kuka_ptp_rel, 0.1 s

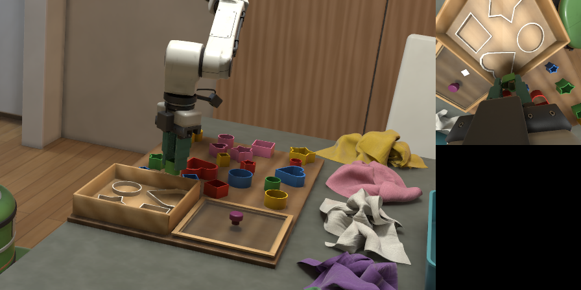R joints -28 78 114 94 -75 -68 41, 731 -151 103, 0 0 -100, -93 38 0, 30. Torso joints 504. Base. Camera 1384 -1466 643, -37 87 -32, 90 42 11

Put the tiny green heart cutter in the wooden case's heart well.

PTP_REL {A1 1.12, A2 -0.08, A3 -0.20, A4 -1.11, A5 -0.48, A6 -0.04, A7 4.28}
GRIP(26.6)
